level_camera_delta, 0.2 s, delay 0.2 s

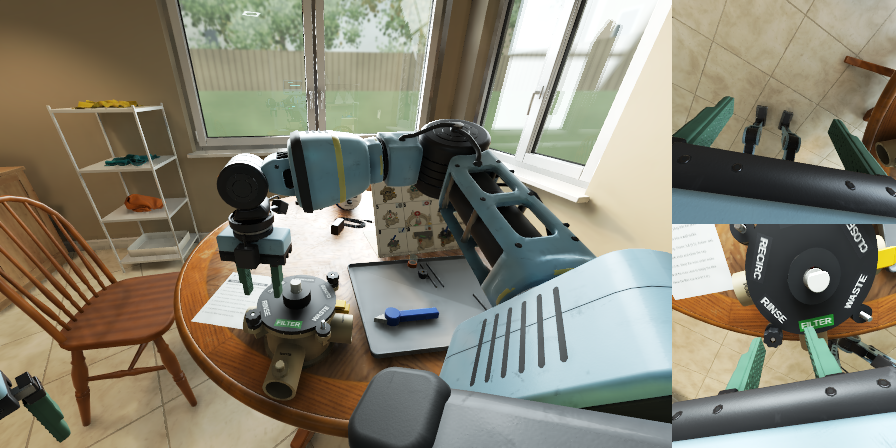R -136 327 377, 0 100 0, 99 0 -12, 46. L -350 342 108, 0 100 0, 56 0 83, 110. Base. Head -56 27. Camera 1269, 0 45 89, 100 0 0

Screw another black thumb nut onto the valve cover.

R581490550500469500500 L500500500 B500500500 E500499
